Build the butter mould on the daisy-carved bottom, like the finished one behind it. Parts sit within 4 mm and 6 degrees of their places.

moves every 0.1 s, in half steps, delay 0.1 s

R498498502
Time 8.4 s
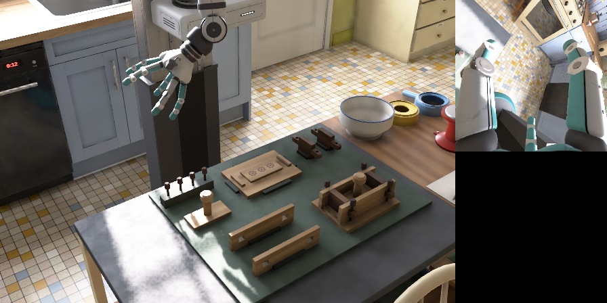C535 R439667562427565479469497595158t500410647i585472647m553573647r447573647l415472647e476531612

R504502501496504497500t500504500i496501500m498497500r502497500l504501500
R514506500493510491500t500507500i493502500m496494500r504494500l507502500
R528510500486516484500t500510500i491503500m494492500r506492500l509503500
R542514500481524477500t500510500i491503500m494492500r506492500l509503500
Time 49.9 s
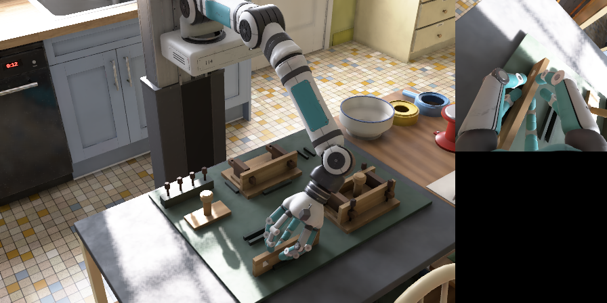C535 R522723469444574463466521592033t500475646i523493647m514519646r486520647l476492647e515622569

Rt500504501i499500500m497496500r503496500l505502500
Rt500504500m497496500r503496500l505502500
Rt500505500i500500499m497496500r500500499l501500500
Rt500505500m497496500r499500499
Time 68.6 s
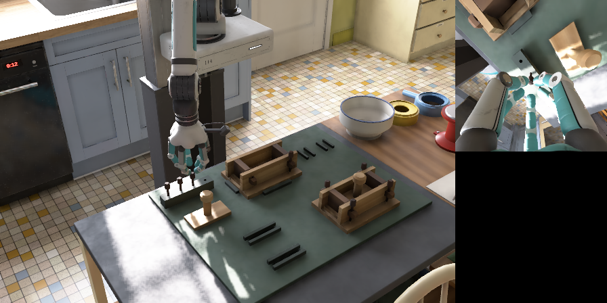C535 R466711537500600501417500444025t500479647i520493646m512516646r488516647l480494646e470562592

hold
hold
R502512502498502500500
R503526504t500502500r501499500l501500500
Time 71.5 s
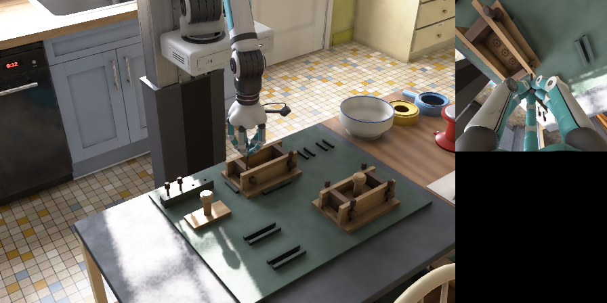C535 R509698538499600500417499444010t500488647i513496646m508512646r493510647l489497646e488558600

R498518502
R496506501
hold
R498500502
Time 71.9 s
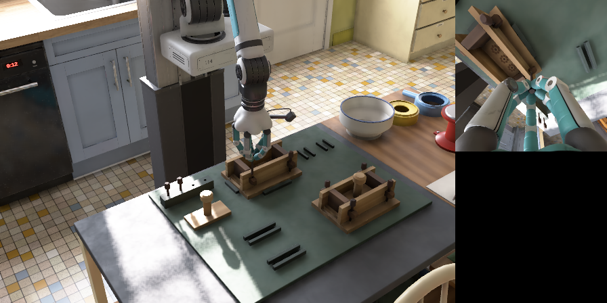C535 R509701538500600500417500444010t500488647i513496646m508512646r493510647l489497646e489559599

hold
hold
Rt500512493i486506491l513504492
hold
hold
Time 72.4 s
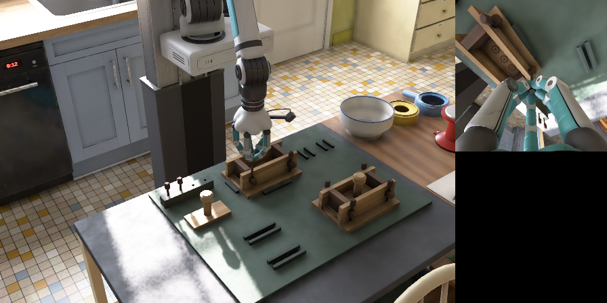C535 R509701538500600500417500444010t500488647i513496646m508512646r493510647l489497646e489559599

R498502502500500498500
R496508503501500496500
R494512503
R496516501
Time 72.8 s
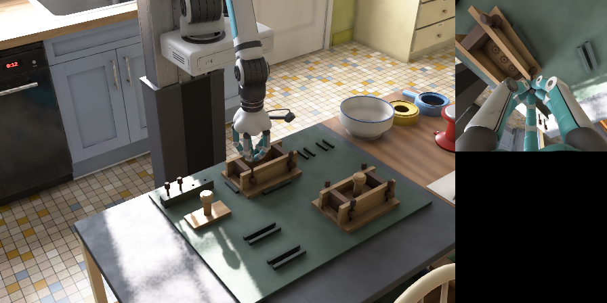C535 R509703538502600500417501444010t500488647i513496646m508512646r493510647l489497646e489560598

R498522502
R500528502
R498530502
R498530500
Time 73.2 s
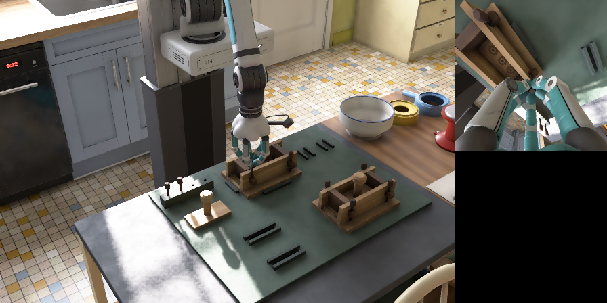C535 R509708538502600500417501444010t500488647i513496646m508512646r493510647l489497646e490563594

R498526500
R498518502t500509494i489504493m493490493r508490493l510503494
Rt500503498i496501498m497497498r503496498l503501498
R500500502t500499500i501500500m500501500r500501500l499500500
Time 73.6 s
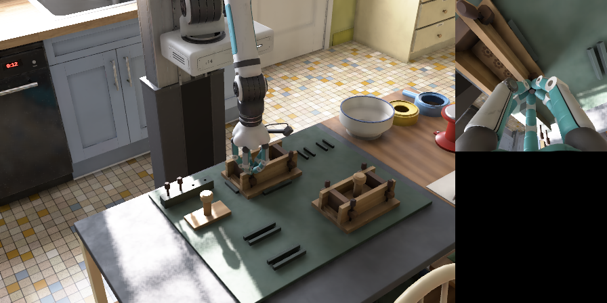C535 R509713538502600500417501444010t500488647i513496646m508512646r493510647l489496646e490565591

hold
Rt500499500i501500500m501501500r500501500
Rr499500500l499500500
Rt500497500i503499500m502502500r498502500l497499500
Rt500493500i506498500m503504500r496505499l494498500
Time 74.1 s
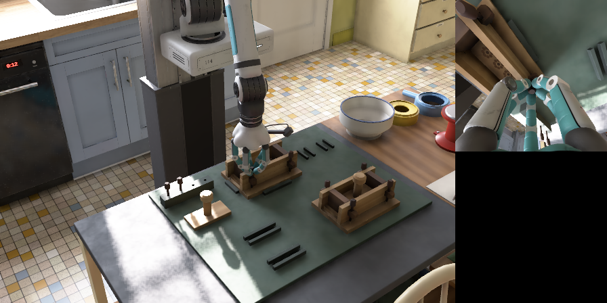C535 R509713538502600500417501444014t500486647i515495647m510514647r491512648l487496646e491565591

Rt500495500i505498500r497504499l495498500
Ri502499500m501502500r498502499
Rt500500499i499500500m500499500
Rm499498500
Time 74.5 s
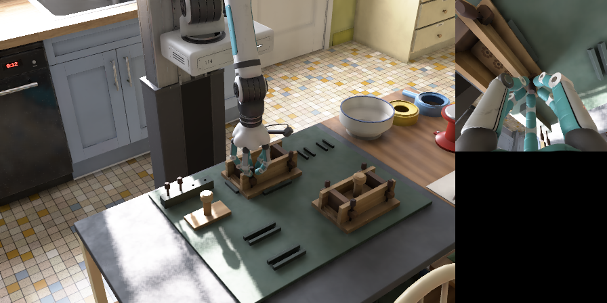C535 R509713538502600500417501444023t500481646i519494647m512516647r488515646l482494646e491565591

hold
hold
R498478500t500496500i504499500m502503500r498503500l496499500
R496458499t500498500i501500500m501501500r500501500l499500500
R482450500498490500500
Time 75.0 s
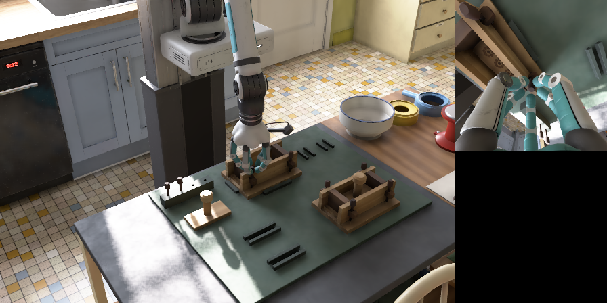C535 R509710538502600500417501444025t500479646i520494646m512516647r488516646l480494646e490564592

R468454500500478500500l501500500
R456470496500470500500
R450488493500464500500
R446500493500462502500
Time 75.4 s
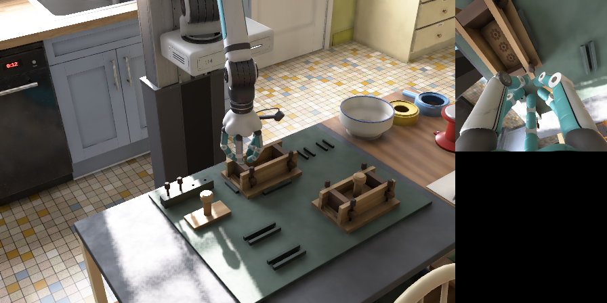C535 R501703537502600500428501431025t500479646i519494646m512517647r488516646l481494646e486559598

R446502493500462502500
R446502495500462500500
R446502495500462500500
R446502495500462502500
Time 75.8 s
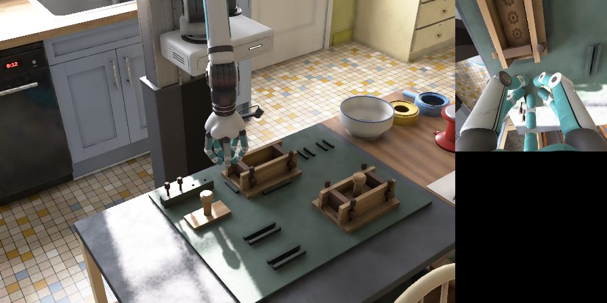C535 R489703536502600500454501411025t500479646i519494646m512516647r488516646l481494646e479559596

R446500495500462502500
R446500495500462502500
R446500493498464502500
R446502493498464500500
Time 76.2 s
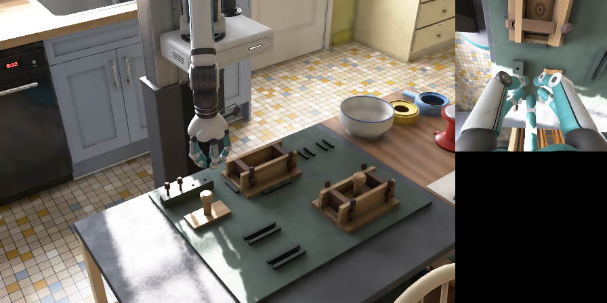C535 R477704534501600500480500402025t500479646i519494646m512516647r488516646l481494646e475560595

R446502495500462500500
R446500495500462502500
R448500495500462502500
R448506495500462502500
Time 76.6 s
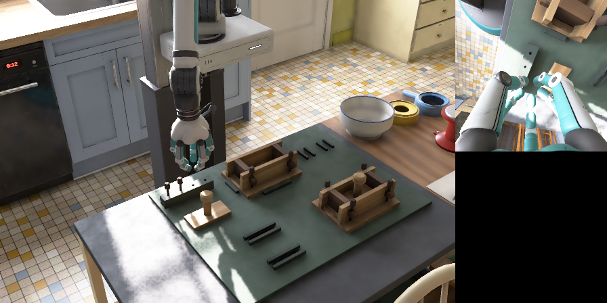C535 R466704533501600500509500400025t500479646i519494646m512516647r488516646l481494646e469561594

R450514495500464502500
R466524498500476500500
R486530500498490500500
R498522502
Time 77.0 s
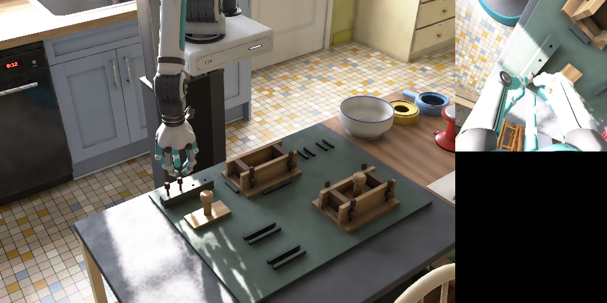C535 R458710532501600500527500404025t500479646i519494646m512516647r488516646l481494646e466564590

R500506502
hold
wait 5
R501498504
hold
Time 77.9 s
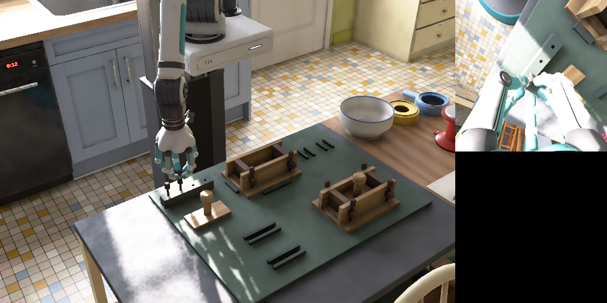C535 R458711532500600500527500404025t500479646i519494646m512516647r488516646l481494646e466564590

R500498502
hold
hold
R500514502502500500500
R499526504502498500500t500501500i499500500m499498500r501499500l501500500
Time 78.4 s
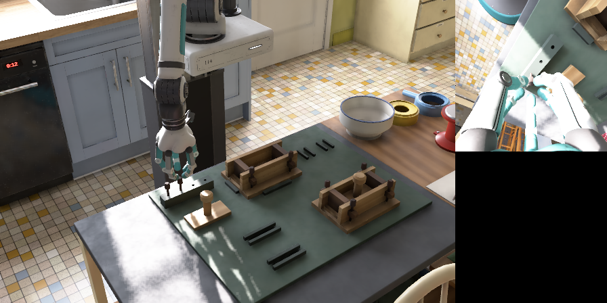C535 R459712532500600500527500404025t500479646i519494646m512516647r488516646l481494646e466565589

R500528502t500504500i495501500m497496500r502496500l504501500
R500520502m497496500
R500510502t500504500i495502500m496495499r503496500l504502500
R500502502t500504500i495502500m496495499r503496500l505502500
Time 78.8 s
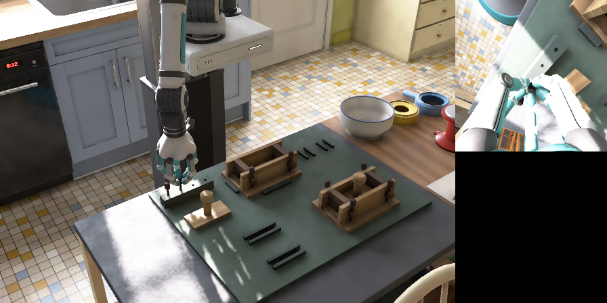C535 R459717532500600501528501404017t500483646i515495647m509512647r490513647l484495647e465568586

Rt500504500i495502500r503496500
Rt500504500m498497500r503496500
Rt500502498i496501497m498497497r503497497l504501497
Rt500506496i490503493m494492494r506492494l510503494
Rt500510494i485505490m491488490r509488490l515505490
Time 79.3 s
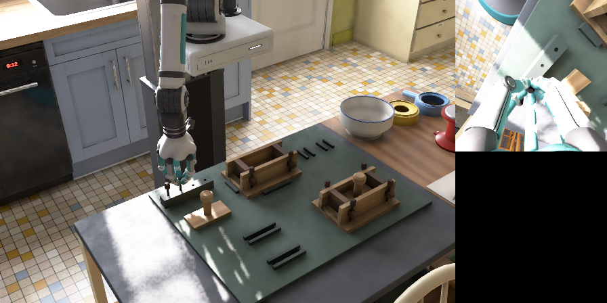C535 R459717532500600501528500404011t500485646i513496647m508510647r492511647l486496647e465568586

Rm491488491l515505491
R500496502
R500480502
R500458502
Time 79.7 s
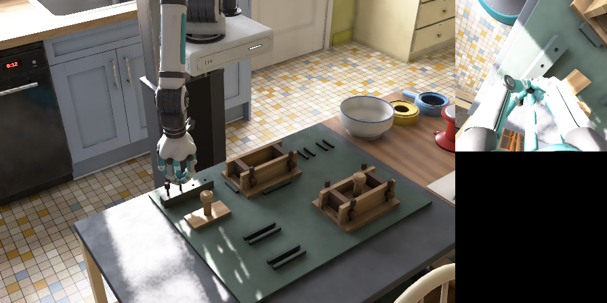C535 R459716532500600501528501404009t500486646i512496646m507509646r493510646l487496646e466567587

R503430504
R511416511
R539428529
R566452547
